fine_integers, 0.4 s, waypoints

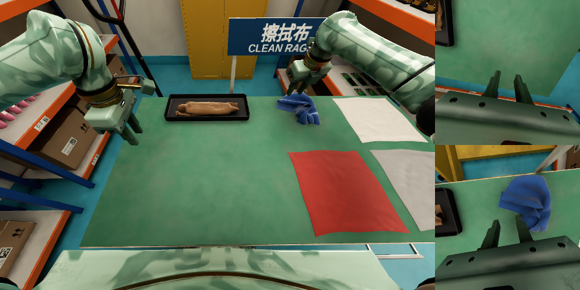R 666 -300 912, 21 -2 -98, 14 -99 5, 33. L 419 222 952, -1 -1 -100, -100 -2 1, 30. Base. Head 0 56. Camera 180 0 1262, 56 0 -83, 0 -100 0
66615,-30009,91151,30843,2188,3236,3349,41943,22179,95203,22341,-21949,-14,3021,0,0,0,4,9794

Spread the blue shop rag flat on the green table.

68707,-28661,87484,30587,-4069,3381,3049,41937,22166,95210,22341,-21950,-13,3021,12,0,-1,12,9793
